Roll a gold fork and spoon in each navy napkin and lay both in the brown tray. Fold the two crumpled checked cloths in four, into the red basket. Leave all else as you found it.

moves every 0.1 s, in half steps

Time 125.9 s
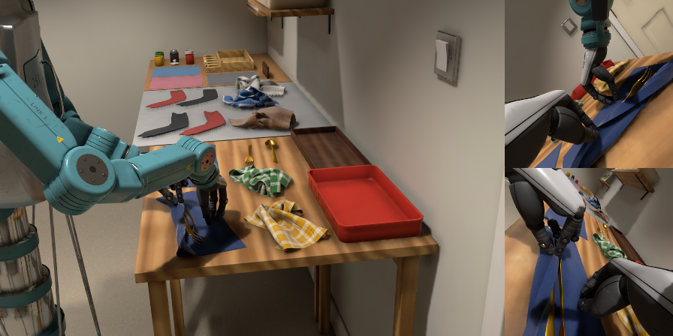C521 R470644550494600503540500592006t515536625i521557625m504557625e425585468 L449638565534594504407534489000t515461626i517448626m506456572e363598618

L494490499m500500497
L492488500500502502500m500500497
L494488501m500500497
L494488501t502475490m500500497
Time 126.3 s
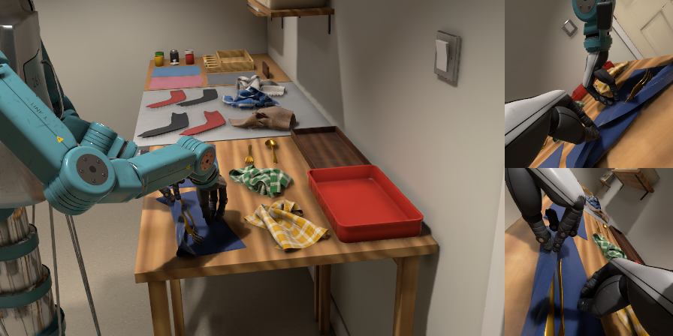C521 R470644550494600503540500592006t515536625i521557625m504557626e425585468 L447636565534594504406534490000t515461626i517449626m506456569e363598619

L494488499m500500497
L496494499m500500497
R500504500 Lm500500497
Lm500500497
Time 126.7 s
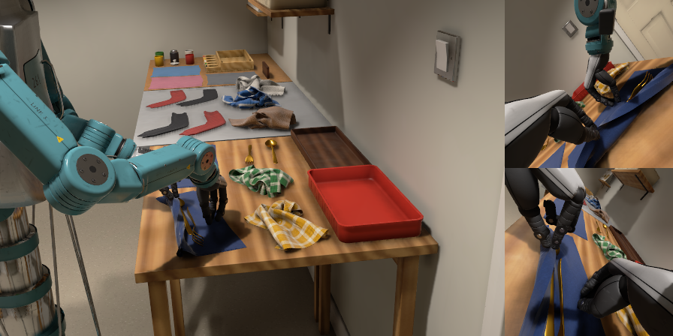C521 R470644550494600503540500592007t515536625i521557625m504558626e425585468 L446635564533594504406534490000t515461626i517448626m506456565e362598619

Rm499505502
Lm500499498
hold
hold
Rm500504501
hold
hold
hold
Rm500503502
hold
hold
Rm500503502
R498506500
R498504500
Rm500503502
hold
hold
hold
Rm500502501
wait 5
